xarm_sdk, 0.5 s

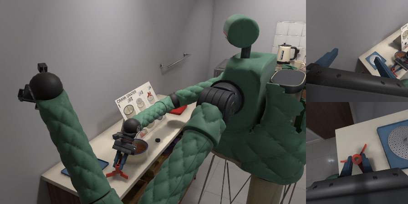R 498 384 64, -6 63 -77, 99 10 0, 27. L 568 670 497, 80 -31 -51, -53 -78 -35, 110. Camera -222 1087 834, 53 -75 -39, -81 -58 0
right.set_servo_cartesian([497.6, 384.2, 63.7, 179.7, -39.3, 96.1])
right.set_gripper_position(206)
left.set_servo_cartesian([568.1, 670.0, 496.7, -145.5, -51.8, -62.4])
left.set_gripper_position(850)

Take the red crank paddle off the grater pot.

right.set_servo_cartesian([497.8, 383.8, 50.1, 179.8, -39.2, 96.0])
right.set_gripper_position(109)
left.set_servo_cartesian([568.0, 670.7, 496.3, -145.4, -51.9, -62.5])
